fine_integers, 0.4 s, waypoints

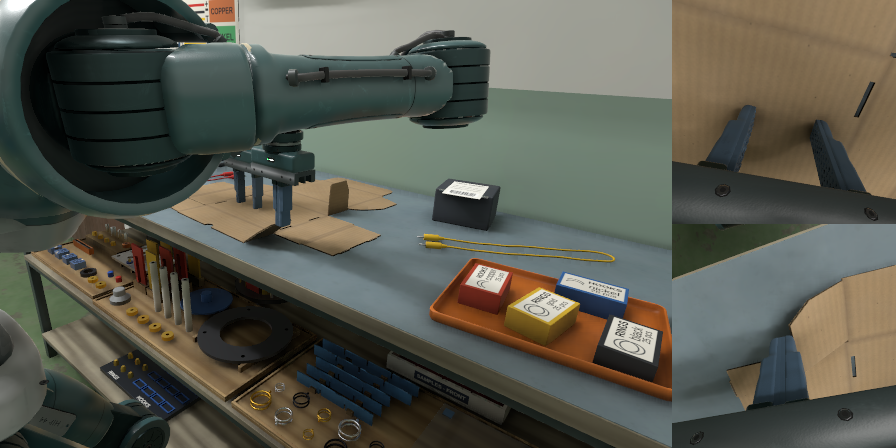R 376 -51 57, 0 -1 -100, 5 100 -1, 0. L 490 178 15, 1 0 -100, 4 100 0, 50. Base. Camera -111 -560 307, 73 59 -34, 64 -77 4
37626,-5148,5672,743,31360,-192,0,49004,17843,1479,579,31283,5,5042,0,0,0

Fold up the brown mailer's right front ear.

37692,-7329,3799,720,31375,-44,0,48997,17847,83,611,31367,-72,5030,-14,-19,0
